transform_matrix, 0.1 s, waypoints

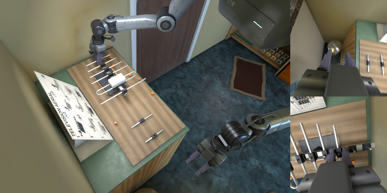R 541 -466 126, 20 4 -98, 21 -98 0, 24. L 371 317 207, 63 11 -77, 17 -99 0, 44. Base. Camera 642 371 967, -25 -48 -84, -91 42 4
right matrix: 0.956 0.215 0.202 0.541 0.210 -0.977 0.044 -0.466 0.206 0.000 -0.978 0.126; gripper: 0.024
left matrix: 0.756 0.169 0.633 0.371 0.130 -0.986 0.109 0.317 0.642 0.000 -0.767 0.207; gripper: 0.044
base: 0.000 0.000 0.000

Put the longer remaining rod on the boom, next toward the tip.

right matrix: 0.954 0.221 0.202 0.540 0.216 -0.975 0.050 -0.465 0.208 -0.004 -0.978 0.144
base: 0.000 0.000 -0.001
